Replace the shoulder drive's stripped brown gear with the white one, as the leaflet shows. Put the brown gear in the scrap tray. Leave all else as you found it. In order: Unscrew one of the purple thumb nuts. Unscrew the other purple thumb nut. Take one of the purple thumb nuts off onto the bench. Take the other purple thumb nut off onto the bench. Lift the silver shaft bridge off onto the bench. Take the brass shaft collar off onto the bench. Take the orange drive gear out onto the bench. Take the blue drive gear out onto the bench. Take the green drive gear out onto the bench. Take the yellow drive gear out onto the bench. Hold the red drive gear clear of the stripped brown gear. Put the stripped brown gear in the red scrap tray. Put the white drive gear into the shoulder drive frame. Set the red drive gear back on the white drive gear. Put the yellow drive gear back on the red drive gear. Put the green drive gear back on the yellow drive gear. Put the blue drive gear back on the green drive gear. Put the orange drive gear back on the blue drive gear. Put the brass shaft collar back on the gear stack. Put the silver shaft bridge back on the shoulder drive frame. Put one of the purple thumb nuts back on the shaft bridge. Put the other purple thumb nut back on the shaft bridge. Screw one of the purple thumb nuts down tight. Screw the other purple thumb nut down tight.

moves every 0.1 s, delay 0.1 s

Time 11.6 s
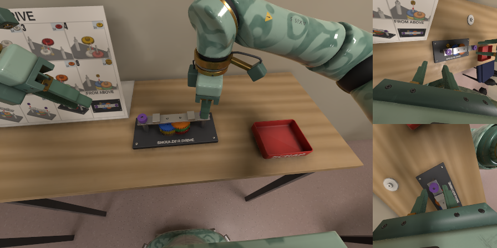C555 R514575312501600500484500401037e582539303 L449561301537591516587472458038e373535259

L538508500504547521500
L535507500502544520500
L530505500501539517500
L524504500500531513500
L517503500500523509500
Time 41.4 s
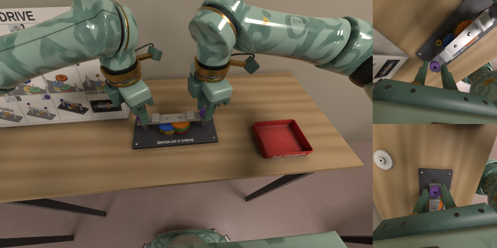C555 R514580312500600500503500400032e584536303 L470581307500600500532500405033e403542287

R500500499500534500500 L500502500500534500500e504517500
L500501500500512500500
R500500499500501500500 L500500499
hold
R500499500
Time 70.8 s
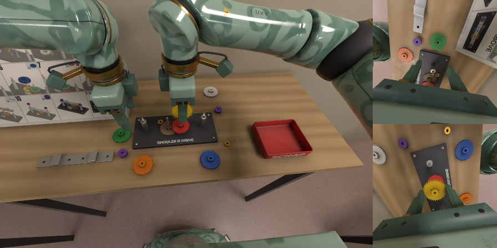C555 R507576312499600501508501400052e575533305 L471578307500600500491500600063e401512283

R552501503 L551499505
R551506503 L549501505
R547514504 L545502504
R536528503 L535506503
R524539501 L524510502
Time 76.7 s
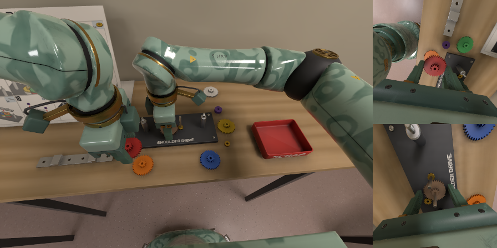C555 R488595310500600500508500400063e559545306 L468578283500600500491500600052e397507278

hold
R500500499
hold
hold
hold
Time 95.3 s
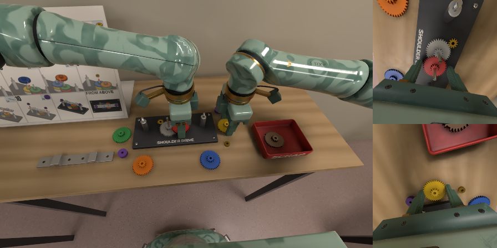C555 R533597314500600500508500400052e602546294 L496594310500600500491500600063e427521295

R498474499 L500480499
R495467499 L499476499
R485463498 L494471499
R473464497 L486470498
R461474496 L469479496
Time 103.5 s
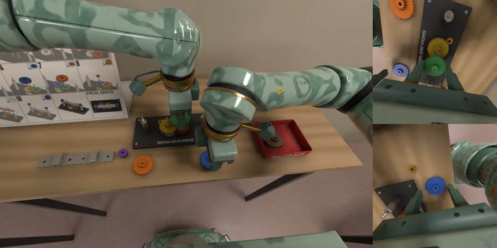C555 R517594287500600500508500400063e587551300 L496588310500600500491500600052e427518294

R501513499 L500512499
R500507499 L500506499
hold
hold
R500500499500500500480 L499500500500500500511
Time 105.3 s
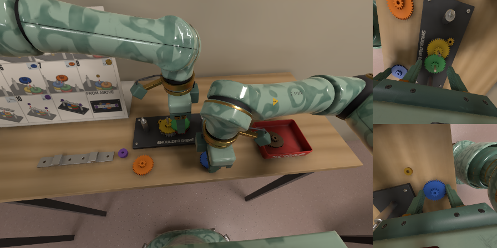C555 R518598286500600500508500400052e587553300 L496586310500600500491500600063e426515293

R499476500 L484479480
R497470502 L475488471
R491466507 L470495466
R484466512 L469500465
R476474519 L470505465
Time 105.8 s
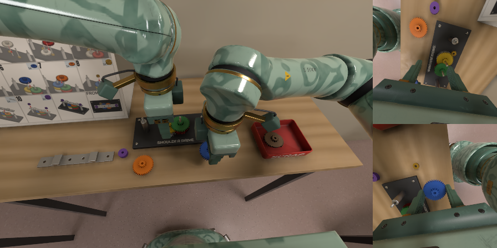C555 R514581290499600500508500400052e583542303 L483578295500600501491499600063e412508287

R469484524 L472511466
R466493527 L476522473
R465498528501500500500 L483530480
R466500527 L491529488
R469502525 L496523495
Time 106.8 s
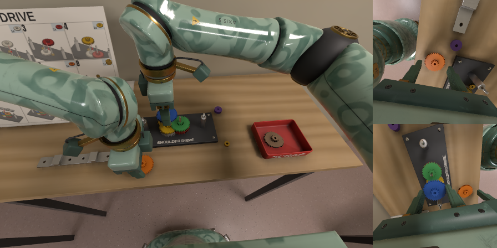C555 R488579311500600500508500400052e559536307 L471594281500600500491500600063e402518285

hold
hold
hold
R500501499
R501503498
R501503499
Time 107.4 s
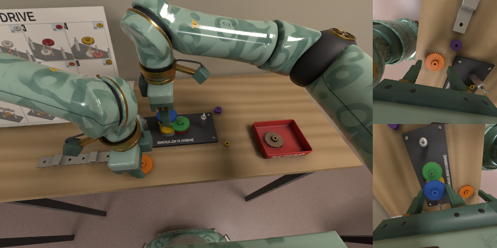C555 R488580311500600500508500400052e559537307 L471594282500600500491500600063e402518285

R500503499
R500504499
R500505499
R500504500
hold
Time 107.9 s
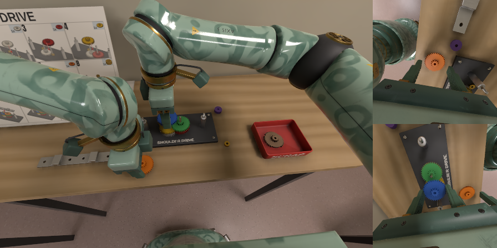C555 R488583310500600500508500400052e559539307 L471594281500600500491500600063e402518285

hold
hold
R500503499
R500508499 L500501499
R500511499 L500509499
R500512500 L500516500
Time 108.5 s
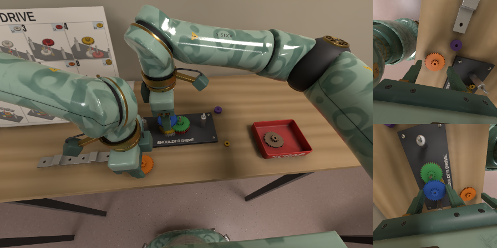C555 R488586310500600500508500400052e559541306 L471596281500600500491500600063e402519285

R500509500 L500513500
R500504500 L500506500
R500501499 L500502499
hold
hold
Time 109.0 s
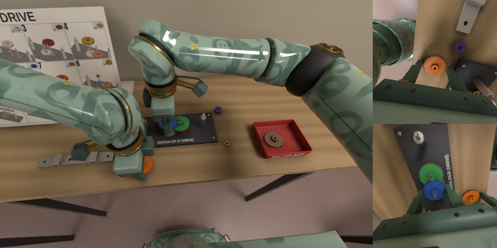C555 R488588311500600500508500400052e559543306 L471600281500600500491500600063e402522286

R500501499500500500511 L500499500500500500480
hold
hold
hold
hold
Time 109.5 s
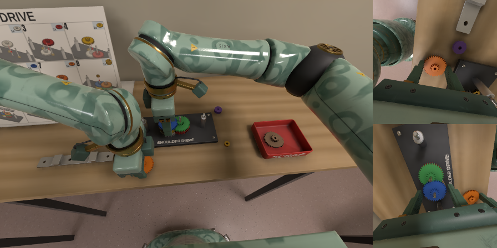C555 R488589310500600500508500400063e559543306 L471599282500600500491500600052e402522286

hold
R500492500
R501484500 L500499499
R506475498 L500493499
R515472496500500500465 L500485500
R530479492 L502474501
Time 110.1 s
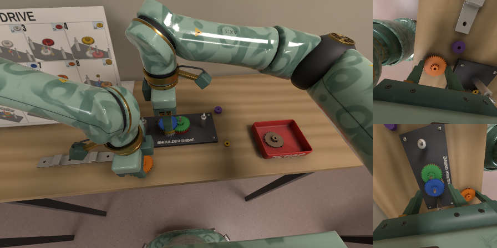C555 R493578309499600500508500400044e562537307 L471595282500600500491500600052e402519285

R544490488 L505465504
R551497486 L513461513
R551500486 L521463523
R551503486 L529476532
R549508486 L534490538
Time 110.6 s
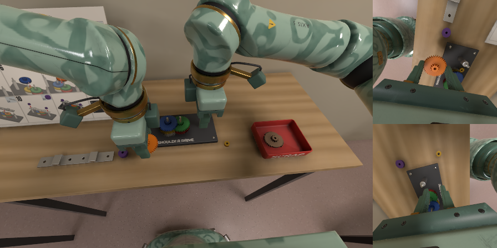C555 R517577303499600501508501400028e588537302 L480579291500600499491500600052e409508286

R542520489 L535497539
R531531491 L533500537
R518531494 L526504530
R507526497 L518507521
R502516498 L509506511
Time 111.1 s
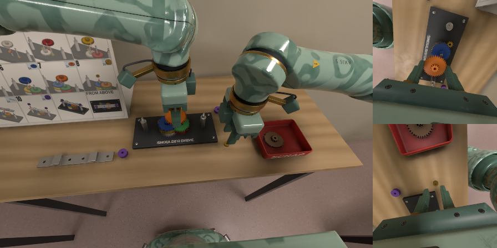C555 R531591299500600500508500400028e602545294 L496579309500600499491501600052e426511292

R501506499 L503504504
R500501500 L500502500
hold
hold
hold
L500502500
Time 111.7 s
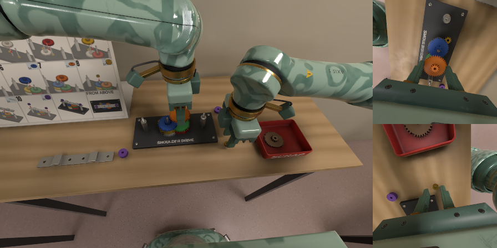C555 R531593299500600500508500400028e602546294 L496581310500600500491500600052e427512293

L500504500
L500504499
L500503499
L500504500
L500505500
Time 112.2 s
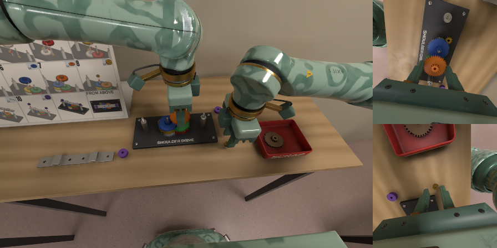C555 R531593299500600500508500400028e602546294 L496583310500600500491500600052e427514293

hold
L500501499
hold
hold
R500509499 L500505499
R500517498 L500511499
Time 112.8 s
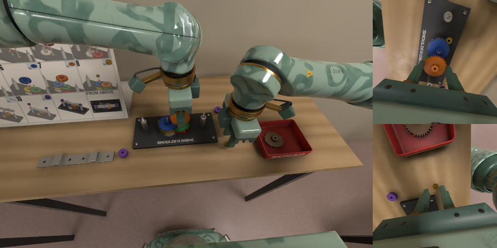C555 R531593299500600500508500400028e602547293 L496584310500600500491500600052e427515293

R500514498 L500510500
R500506499 L500505500
R500502499
L500500499
hold
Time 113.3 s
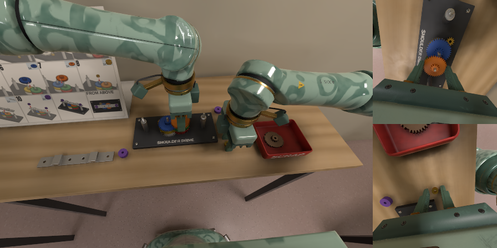C555 R531598298500600500508500400028e603550293 L496588310500600500491500600052e427517294

R500499500500500500480 L499500499500500500511
hold
hold
hold
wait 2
R500492499 L500492500
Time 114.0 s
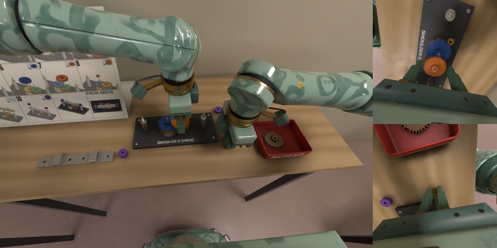C555 R531598298500600500508500400014e603549293 L496588310500600500491500600063e427517294

R500483499 L499484499
R498474500 L493478496
R494468501 L484476493500500500476
R485463504 L470484489
R474463507 L458493485
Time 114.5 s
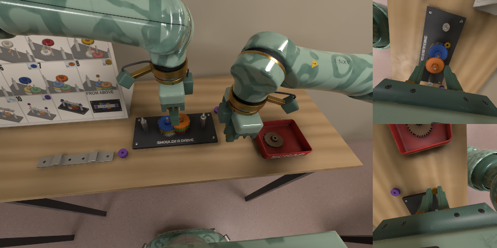C555 R526582300500600500508500400014e599541296 L486578307500600500491500600039e419510290

R462475510 L453498484
R455488512 L453500483
R452496513 L453501483
R451499513 L452500483
R452500512 L452500483
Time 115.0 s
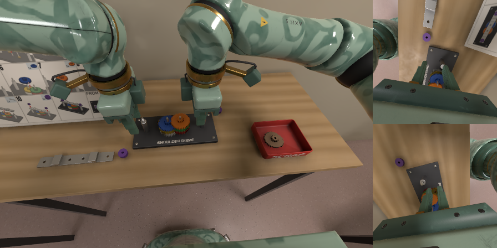C555 R502576307500600499508499400014e575536305 L461578298501600500491500600039e394511278

R456501511 L453500483
R465505509 L453500484
R476508506 L453501484
R488507503 L453504483
R496504501 L455509484
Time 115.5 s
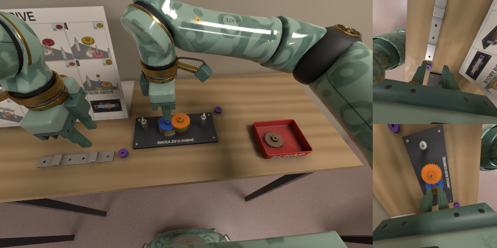C555 R488579310500600500508500400014e559536307 L435579289501600500491500600039e373518256

L463520487
L473530490
L484531494
L493525497
L498514499
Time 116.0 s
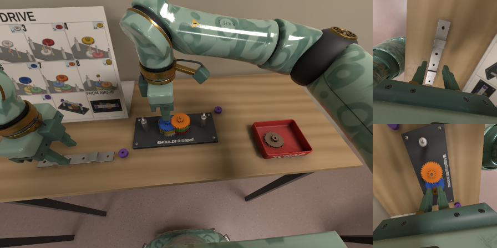C555 R488579310500600500508500400014e559536307 L425593286500600500491500600039e366528244

L499506500
hold
L500500499
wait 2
R501502500
R501504499
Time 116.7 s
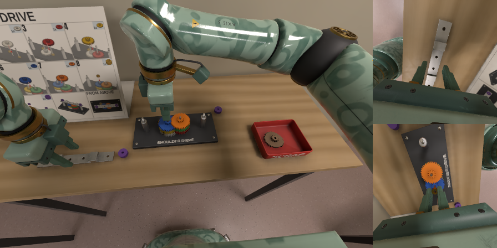C555 R488580311500600500508500400014e559537307 L424594286500600500491500600039e366529244

R501503499
R500503499
R500504500
R500505500
hold
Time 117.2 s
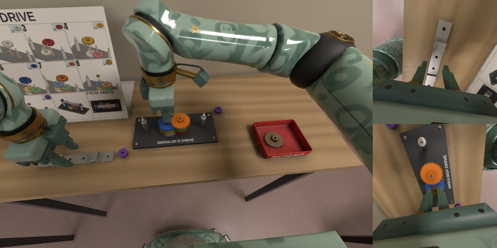C555 R488582311500600500508500400014e559538307 L424594286500600500491500600039e366529244

R500501499
hold
hold
R500503500 L501509500
R500506499 L501517500
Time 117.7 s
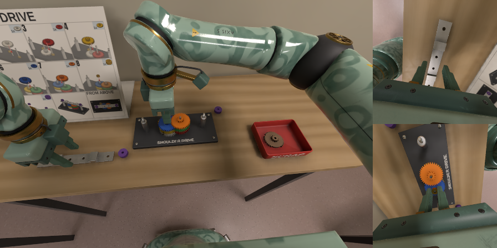C555 R488584311500600500508500400014e559539307 L425597286500600500491500600039e366530244

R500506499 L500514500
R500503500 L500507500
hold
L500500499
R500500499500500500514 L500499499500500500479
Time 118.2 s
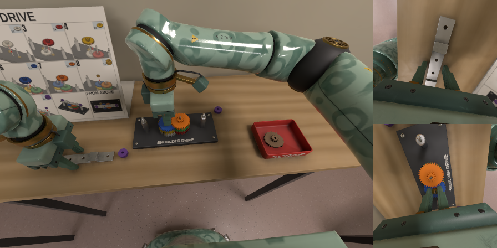C555 R488585311500600500508500400014e559540307 L425600286500600500491500600039e366531245

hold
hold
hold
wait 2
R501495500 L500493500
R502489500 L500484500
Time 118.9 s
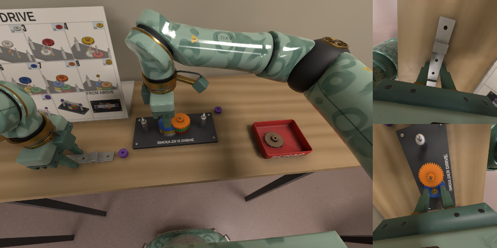C555 R488584310500600500508500400028e559540306 L425599286500600500491500600027e366531244

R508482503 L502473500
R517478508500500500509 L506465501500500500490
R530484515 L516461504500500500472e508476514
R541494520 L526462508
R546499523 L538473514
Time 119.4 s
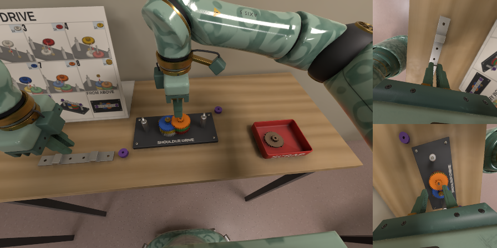C555 R503576318499600500508500400037e571534306 L433579289500600500491500600000e369521249

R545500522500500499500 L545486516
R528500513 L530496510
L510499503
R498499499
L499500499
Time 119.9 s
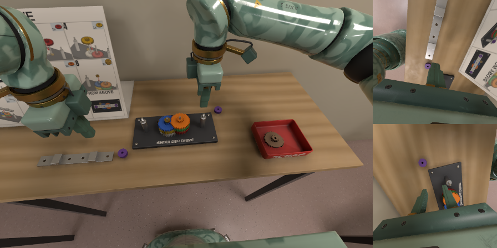C555 R513576322500600500508500400037e581533304 L443577292500600500491500600000e378515262

R501500500
L500499500500500500539
R505499502 L494499497
R512499506 L485500494
R522502510 L475503491
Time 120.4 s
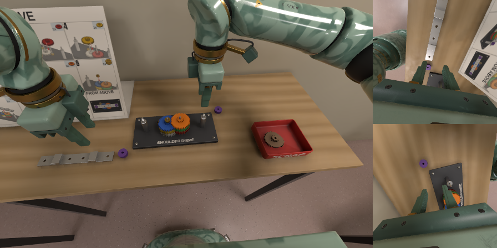C555 R516577324500600500508500400037e583533303 L439577291500600500491500600039e375516259

R530506513 L467506489500501500500
R529516513 L467517489
R523528511 L473530491500501501500
R514532507 L482534494
R507527503 L492529497
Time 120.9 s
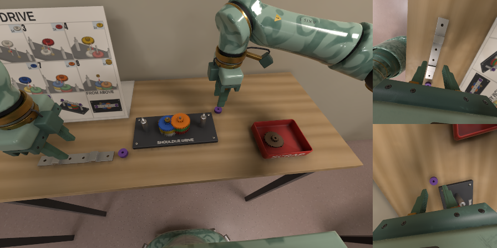C555 R528589330500600500508500400037e593539300 L425590286500600500492500600039e367527244

R502517500 L497518499
R500507499 L499508499
R500502499 L500502499
hold
hold
L501509500
